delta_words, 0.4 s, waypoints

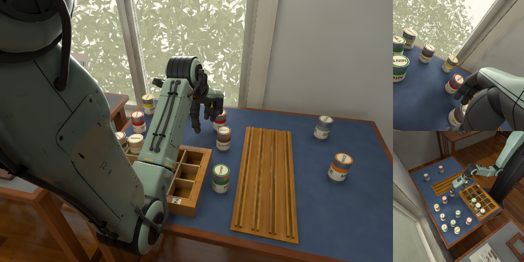R 10 483 669, -1 100 0, 52 0 85, 58, tips 19 18 149, 31 94 150, 8 95 150, -14 49 80. Base. Camera 622, -2 61 79, 100 3 0

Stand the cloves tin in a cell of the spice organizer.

R right 68 down 15 away 19 tipaway 0 open 1t500500500i500500500m500500500r500500500 B500500500
